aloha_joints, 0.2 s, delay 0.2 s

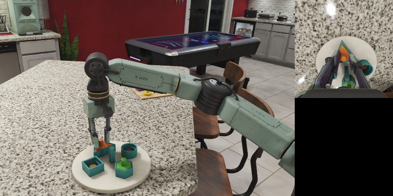R joints 74 105 -83 59 -80 104 -112, 692 -427 68, 0 0 -100, -98 -18 0, 28. Torso joints 619. Base. Camera 801 294 514, -32 -87 -38, -94 34 2
[1.283, 1.838, -1.446, 1.037, -1.396, 1.810, -1.959, 0.23, 0.619, 0.000, 0.000, 0.000]

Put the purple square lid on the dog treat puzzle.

[1.228, 1.927, -1.424, 0.907, -1.366, 1.898, -1.937, 0.28, 0.619, 0.000, 0.000, 0.000]
